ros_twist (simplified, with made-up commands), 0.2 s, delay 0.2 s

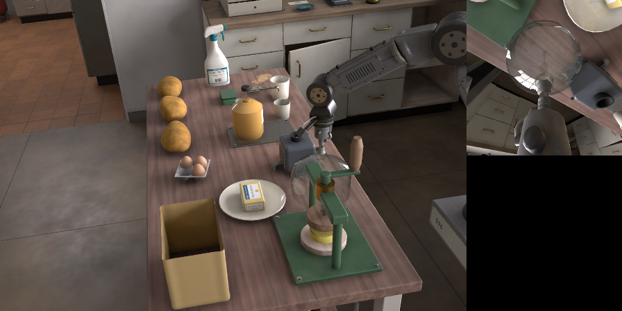R 444 -276 144, 0 0 -100, 79 -62 0, 0. Camera 808 885 908, -8 -84 -53, -99 14 -8

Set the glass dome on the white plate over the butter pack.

twist: {linear: {x: -0.001, y: 0.001, z: 0.062}, angular: {x: 0.00, y: 0.00, z: 0.00}}
gripper: {position: 0.000}
